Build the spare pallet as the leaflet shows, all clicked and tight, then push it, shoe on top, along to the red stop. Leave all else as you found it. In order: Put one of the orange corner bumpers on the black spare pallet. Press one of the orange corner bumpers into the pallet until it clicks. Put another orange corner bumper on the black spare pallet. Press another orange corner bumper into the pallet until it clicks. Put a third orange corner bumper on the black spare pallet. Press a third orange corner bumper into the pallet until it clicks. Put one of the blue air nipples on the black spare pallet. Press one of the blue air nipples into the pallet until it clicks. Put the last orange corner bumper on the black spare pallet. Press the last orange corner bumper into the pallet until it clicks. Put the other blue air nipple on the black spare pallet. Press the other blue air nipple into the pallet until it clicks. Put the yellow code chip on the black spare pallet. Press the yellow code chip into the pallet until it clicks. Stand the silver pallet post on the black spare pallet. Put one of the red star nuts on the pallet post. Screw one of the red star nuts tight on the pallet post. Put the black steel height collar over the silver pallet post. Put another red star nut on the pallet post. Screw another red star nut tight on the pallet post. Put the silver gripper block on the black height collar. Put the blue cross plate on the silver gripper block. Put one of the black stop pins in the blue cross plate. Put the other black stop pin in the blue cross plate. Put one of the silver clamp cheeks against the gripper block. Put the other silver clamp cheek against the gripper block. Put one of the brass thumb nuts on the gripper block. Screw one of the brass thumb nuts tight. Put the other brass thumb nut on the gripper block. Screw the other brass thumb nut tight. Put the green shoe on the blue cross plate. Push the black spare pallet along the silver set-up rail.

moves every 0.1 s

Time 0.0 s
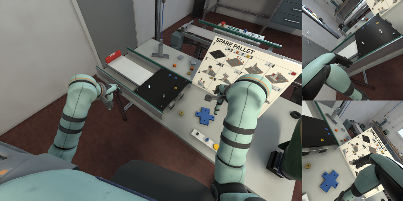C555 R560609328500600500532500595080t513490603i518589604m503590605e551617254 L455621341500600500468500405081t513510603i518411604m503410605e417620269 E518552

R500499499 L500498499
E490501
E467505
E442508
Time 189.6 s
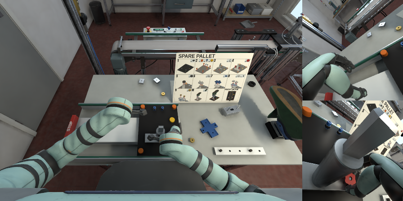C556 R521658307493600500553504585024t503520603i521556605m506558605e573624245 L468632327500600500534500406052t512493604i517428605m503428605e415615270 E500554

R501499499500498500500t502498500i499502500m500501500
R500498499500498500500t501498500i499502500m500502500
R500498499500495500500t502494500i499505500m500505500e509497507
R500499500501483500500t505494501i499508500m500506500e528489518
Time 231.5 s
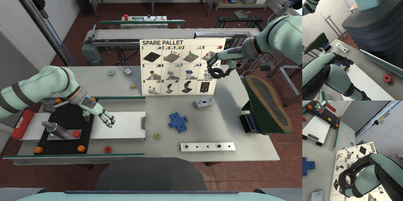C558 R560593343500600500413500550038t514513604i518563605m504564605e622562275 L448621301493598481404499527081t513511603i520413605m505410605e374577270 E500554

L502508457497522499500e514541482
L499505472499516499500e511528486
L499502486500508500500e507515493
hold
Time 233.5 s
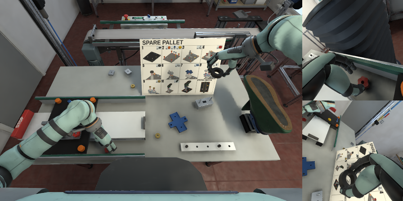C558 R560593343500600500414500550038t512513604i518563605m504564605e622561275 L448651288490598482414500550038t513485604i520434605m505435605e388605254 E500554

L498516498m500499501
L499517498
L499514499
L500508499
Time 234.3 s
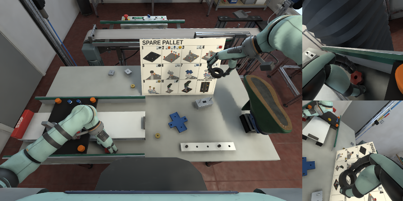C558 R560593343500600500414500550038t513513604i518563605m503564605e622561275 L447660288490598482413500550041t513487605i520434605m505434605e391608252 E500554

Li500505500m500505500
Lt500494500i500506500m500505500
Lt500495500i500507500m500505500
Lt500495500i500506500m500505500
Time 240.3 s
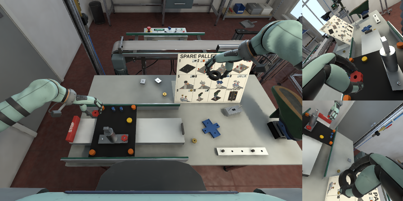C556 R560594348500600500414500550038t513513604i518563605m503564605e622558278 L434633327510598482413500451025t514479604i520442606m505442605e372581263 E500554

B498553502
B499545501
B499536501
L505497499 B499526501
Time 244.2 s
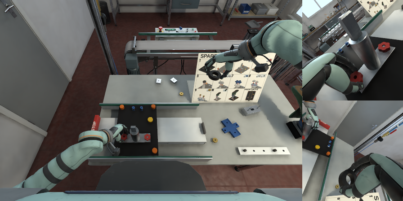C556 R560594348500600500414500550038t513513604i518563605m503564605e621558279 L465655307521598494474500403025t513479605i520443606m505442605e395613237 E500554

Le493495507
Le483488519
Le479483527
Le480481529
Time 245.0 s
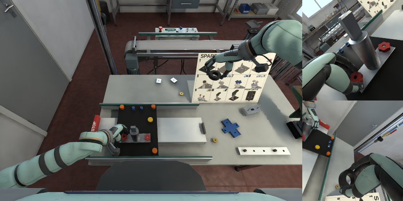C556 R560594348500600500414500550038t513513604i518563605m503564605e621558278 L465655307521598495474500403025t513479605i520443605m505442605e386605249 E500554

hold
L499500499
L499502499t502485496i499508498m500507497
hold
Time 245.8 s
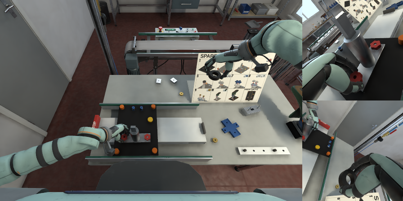C556 R560594348500600500414500550038t513513604i518563605m503564605e622558279 L465656307518598489447500415024t513479605i520443606m505442605e381596259 E500554

L500499500499541500500
L499498500500524500500
L499498500500508500500
hold
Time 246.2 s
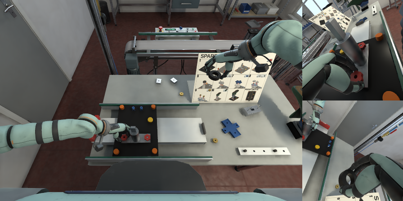C556 R560594348500600500413500550038t513513604i518563605m503564605e621558278 L465656307512598483419500442024t515479605i520442606m505442605e378584274 E500554

Lt498485496
L499499499t499489497i499507498m500505499
Lt500496499i500502499m500502499
Lt501501500i500499500m500500499
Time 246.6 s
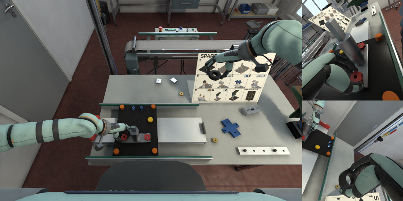C556 R560594348500600500414500550038t513513604i518563605m503564605e622558278 L465656307512598483419500442025t514479605i520442605m505442605e379583275 E500554

Lt501501500i500499500m500499500
Lt500502500i500498500m500498500
Lt500502500i500498500m500498500
Lt500506500i500494500m500495500
Lt499504500i500496500m500495500
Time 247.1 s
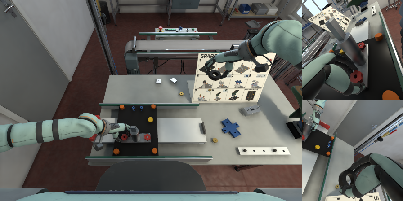C556 R560594348500600500414500550038t513513604i518563605m503564605e622558278 L465656307512598483419500442034t515484605i520437606m505437605e379583275 E500554

Lt498503500m500497501
hold
L500498499501500500500
L500499498505499501500
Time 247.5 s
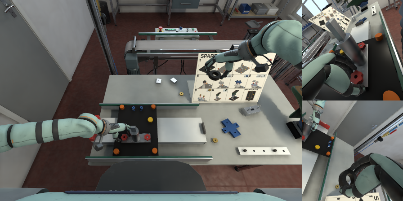C556 R560594348500600500414500550038t513513604i518563605m503564605e621558278 L465656307511598485419500442038t513486605i520436605m505435606e379583275 E500554

L500499497509498503500
L500499498511499504500
L500499498511499503500
L500499498507498502500
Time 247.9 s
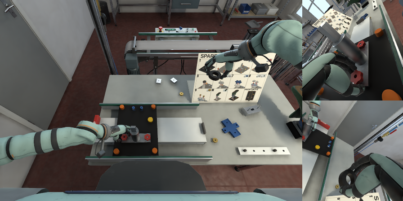C556 R560594348500600500414500550038t513513604i518563605m503564605e622558278 L465656307507600499420505440038t513486605i520436605m505435606e379589268 E500554

L501499499502495501500
L501500499499477500500
L500499499497457500500
L499498499497448500500e537552449
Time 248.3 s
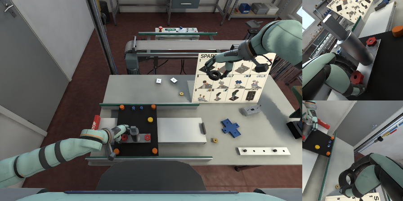C556 R560594348500600500413500550038t513513604i518563605m503564605e622558278 L465656307507600499454502411038t513486605i520436605m505435606e384601255 E500554

L499498498498446500500
L500499499498446501500
L500499499497446501500t500496500i500503500m500503500e581539459
L500499499497446501500t500494500i500505500m500506500
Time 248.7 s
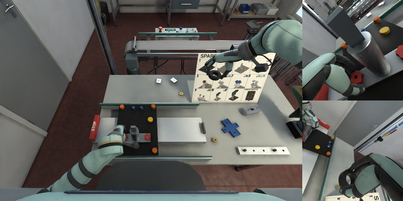C556 R560594348500600500414500550038t513513604i518563605m503564605e621558279 L465656308508600500534497406035t513484605i520437605m505437606e411621235 E500554

L500499499497450501500t500494500i500506500e586515477
L501499498498470502500t500499500i500506500m500506500
L501499499500492502500i500506500m500506500
L499499500501501501500i500506500m500503500
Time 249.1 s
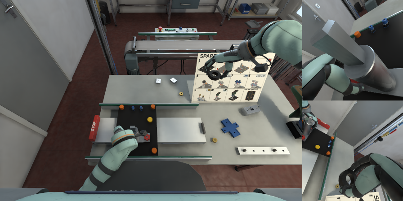C556 R560594348500600500414500550038t513513604i518563605m503564605e621558279 L464656307506600500565496424028t513483605i521443606m505443606e434625229 E500554

L499499499501506500500t501494499i499503499m500503499
L500499499502525500500t501486497i499503499m500504498
L500499499503544500500t500486497e425488521
L499499499503551500500t500486497i499505499m500505498
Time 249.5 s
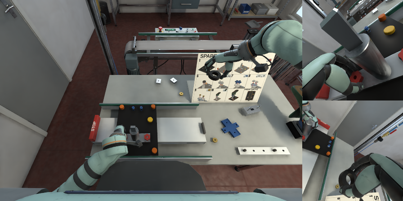C556 R560594348500600500414500550038t513513604i518563605m503564605e621558279 L465656308506600501524500403025t513480604i520443606m505443606e416623233 E500554

L499498499503553499500t500486497i499506498m500506497e418463542
L499498500503554499500t500485496i499508498m500507497
L499499500502554499500
L499498499502553499500i499507498
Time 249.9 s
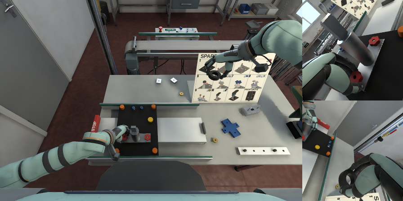C556 R560594348500600500414500550038t513513604i518563605m503564605e622558279 L466657307506600500445503416024t513480604i520443605m506443605e386604253 E500554

L499498499503549499500t500489497i499505498m500505498
L498498500502529499500t500497499i500502499m500502499
Lt500501500i500499500m499500500
Lt500502500m500499500
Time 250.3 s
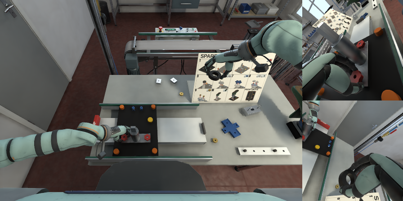C556 R560594348500600500413500550038t513513604i518563605m503564605e621558278 L465656307506600501420505441027t514481604i520441605m505441605e379590266 E500554

L499498500500499499500t499502500i500499500m500499500
L499498500t500503500i500498500m500498500
L499498499500499500500t499505500i500494500m500495500
Lt500503501
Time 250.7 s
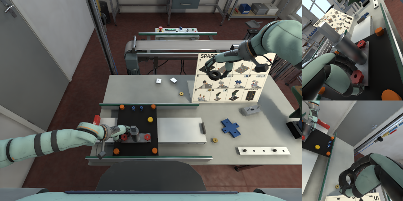C556 R560594348500600500414500550038t513513604i518563605m503564605e622558278 L465656307507600501421506439035t513485604i520437606m505438606e379590266 E500554

Li500497500
hold
hold
L501499499
hold
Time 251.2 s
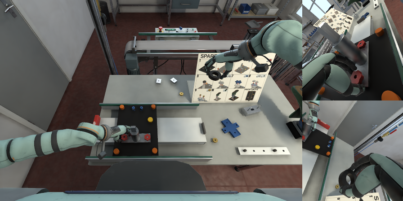C556 R560594348500600500414500550038t513513604i518563605m503564605e621558278 L465656307507600501421506439037t513486605i520436606m506436606e379591266 E500554

hold
hold
L501499498498478500500
L501499498497455500500e522547454
L499498498497447500500
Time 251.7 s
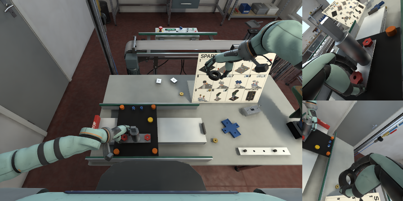C556 R560594348500600500414500550038t513513604i518563605m503564605e622558278 L466656307507600499445503417037t513485605i520436606m506436606e383600256 E500554

L499498499497446500500
L499498500498446501500
L499499500498445501500t499495500i500503500m500504500
L499499499497445501500t499493500i500506500m500506500e590529464
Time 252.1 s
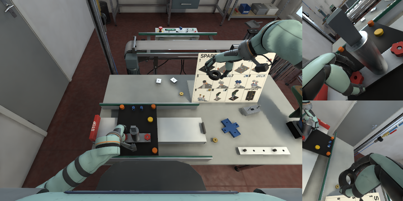C556 R560594348500600500414500550038t513513604i518563605m503564605e621558279 L465656308508600500524498403036t513485605i520436606m506436606e411621235 E500554

L500499498497450502500t500493500
L500499498498470502500t500498500i500506500m500506500
Li500506500m500506500
L498499499501500501500t501497499i499502500m500502499
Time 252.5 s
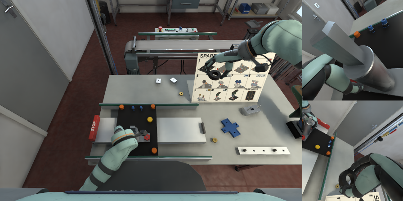C556 R560594348500600500414500550038t513513604i518563605m503564605e620558279 L465656307507600500565495424027t512481605i521442606m506441606e434625229 E500554

L498499498501507500500t501491498i499503499m500504498
L499499498502525500500t501484496i499504498m499505497e456496510
L500498499503543500500t501481495i499507498m499507497e424487523
L499498499503551500500t500483495
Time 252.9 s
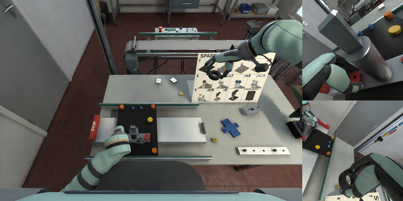C556 R560594348500600500414500550038t513513604i518563605m503564605e621558279 L465656307506600500534498406025t513479605i520442605m505442605e416623234 E500554

L498498500503553500500m500508497e418463542
L498498500503553499500i499508498
L499498500503553499500t500484496
L500498499503554499500
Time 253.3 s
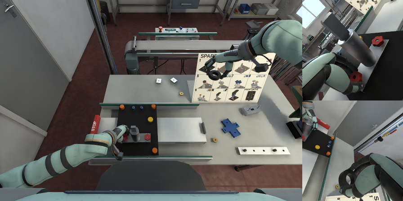C556 R560594348500600500414500550038t513513604i518563605m503564605e622558279 L466656307506600501455503411024t513479604i520443605m505442605e386604253 E500554

L499498500503550499500t500488497i499505498m500506498
L498497501501529499500t501496499i500502499m500502499
Lt501500500i500499500m500499500
L499498500500500499500t499501500i500499500m500499500
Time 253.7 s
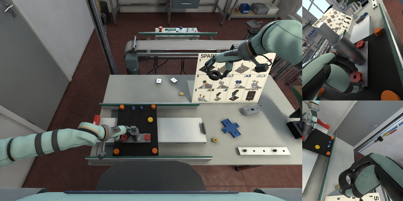C556 R560594348500600500414500550038t513513604i518563605m503564605e621558278 L465656307506600500420505440026t514480605i520442605m505441605e379590267 E500554

L499498499500495499500t499501500i500498500m500498500
L500499499499478499500t499502500i500498500m500497500e508522478
L501499499497459500500t499505500i500495500m500495500
L500498499497450500500m500496500
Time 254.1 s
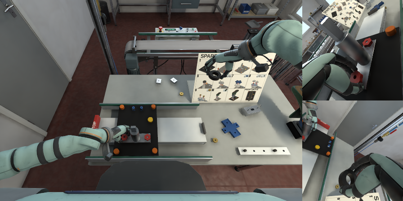C556 R560594348500600500414500550038t513513604i518563605m503564605e622558278 L466656307507600499444503417032t513483605i520439605m505438605e383600257 E500554

L499498499498448500500m500498500
L500498499498448501500t500501500i500499500
L500499499498452501500
L499499498499470501500e546521478
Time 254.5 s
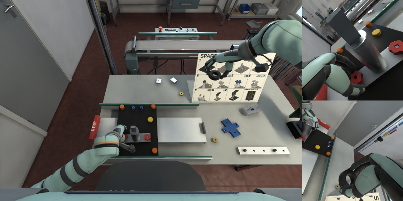C556 R560594348500600500414500550038t513513604i518563605m503564605e621558279 L465656307508600500517498401037t513486605i520436605m505436605e407620237 E500554

L499499499500489501500
hold
hold
hold
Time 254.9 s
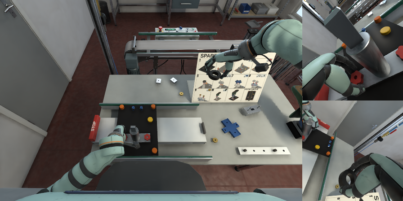C556 R560594348500600500413500550038t513513604i518563605m503564605e621558279 L465656307507600500526498403037t513486605i520436605m505436605e411621235 E500554

hold
L501498498499487500500
L500499499498474500500t500496500i500503500m500503500
L500499499498470501500t500494500i500505500m500505500e550508487
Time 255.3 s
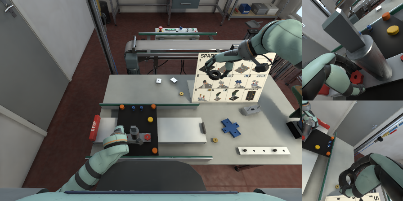C556 R560594348500600500414500550038t513513604i518563605m503564605e622558279 L465656307507600500544497410036t513485605i520436605m505436605e422624232 E500554

L500499499498473501500i500505500m500505500
L499499499499484500500t500495500i500505500m500505500
L499499499500496500500t500501500i500505500m500505500
L498499499501502501500t500499500i500501500m500501500
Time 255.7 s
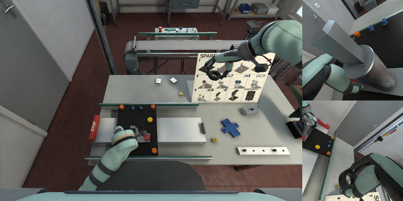C556 R560595348500600500414500550038t513513604i518563605m503564605e621558279 L465656307507600500565495424027t513481605i520442605m505441606e433625229 E500554

L499499499501506500500t500493498i499502499m500503498
L499499499502524500500t501486497i499504499m500504498
L499499499503543500500t501483495i499506498m500506497e425487522
L499499499503551500500
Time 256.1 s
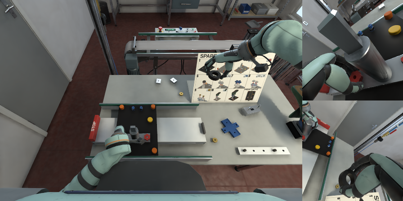C556 R560594348500600500414500550038t513513604i518563605m503564605e621558279 L465656307506600501534499406025t513479604i520442605m505441605e415622234 E500554

L498499500503553500500t500485496i499507498m500507498e419462543
L498498500503554499500m500508498
L499498500503554499500
L500499500503553499500
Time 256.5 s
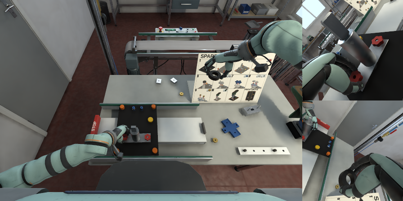C556 R560594348500600500414500550038t513513604i518563605m503564605e622558279 L466657307506600501454503411024t513479604i520442605m505442605e386604254 E500554

L499498500502549499500t500489497i500505499m500505498
L498497501501530499500t500496500i500501500m500502500
Lt501500500i500499500m500499500
L500498500500500499500t499501500i500499500m500498500
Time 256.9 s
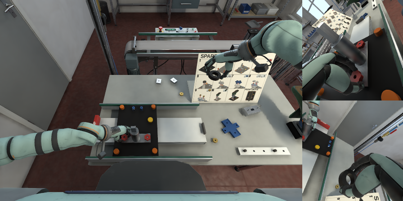C556 R560594348500600500414500550038t513513604i518563605m503564605e621558278 L465657307506600500419505441026t515480605i520441605m505441606e379589268 E500554

L500499499500495499500t499501500i500498500m500498500
L500499498498477500500t499502500i500497500m500497500
L501499499497457500500t499503500i500496500m500496500e521545456
L500499500497448500500i500498500
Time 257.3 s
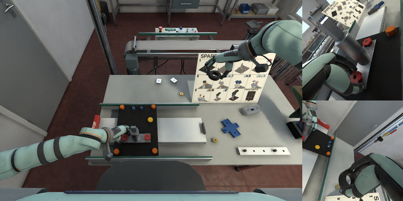C556 R560594348500600500414500550038t513513604i518563605m503564605e622558278 L466657307507600499445503417032t514482605i520438605m505438605e383600257 E500554

L499498499498446500500t499503500i500498500
L499498499498445501500
L500499499498449501500e574541459
L500499498498468502500
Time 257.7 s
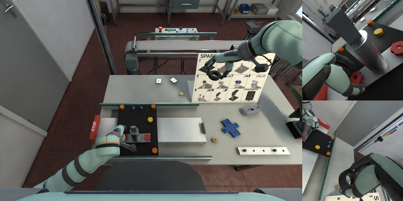C556 R560594348500600500414500550038t513513604i518563605m503564605e621558279 L465656307508600500521498402036t513485605i520437605m505436605e409620237 E500554

hold
L498499499501498501500
hold
hold
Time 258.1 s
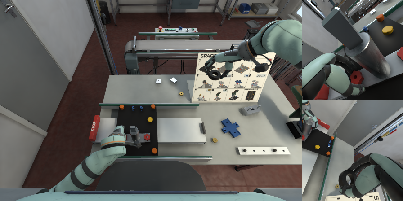C556 R560594348500600500413500550038t513513604i518563605m503564605e621558279 L465656307507600500531498405037t513485605i520436605m505436605e413622234 E500554

L500499500499477500500t500496500i500502500m500503500
L501499500497458500500t500494500i500505500m500505500e571512483
L501498498498471500500m500505500
L501498498500492501500t500500499i500504500m500505500
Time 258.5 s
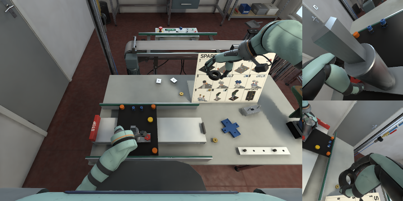C556 R560594348500600500414500550038t513513604i518563605m503564605e621558279 L465656307507600500563495422030t513482605i520439605m505439605e432625230 E500554

L499499499500501501500t500502500i500504500m500503500
L497499500501506500500t500497500i500501500m500503499
L498499499502524500500t501490498i499503499m500505498
L500499499503543500500t501484496i499505498m500506497e427486522
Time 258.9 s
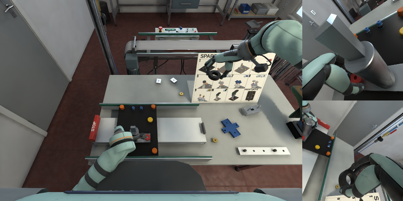C556 R560594348500600500413500550038t513513604i518563605m503564605e621558279 L465656307507600500557497418028t513482605i520442605m505442605e424624231 E500554

L500499499503552500500t500484496i499506498
L499498499503554499500i499507499m500507498e419462543
L499498500503553499500
L500499500503553499500
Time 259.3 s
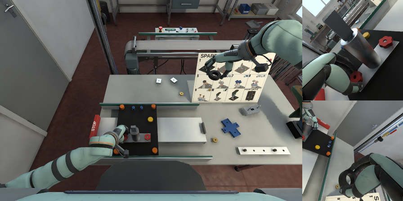C556 R560594348500600500414500550038t513513604i518563605m503564605e622558279 L466656307506600501474502404025t513479604i520442605m505442605e391609249 E500554

L500498499502554499500
L499498499502549499500t500489498i500505499m500505499e473443556
L499498500502529499500t501497499i500502499m500502499
L499498500t501501500i500499500m500500499
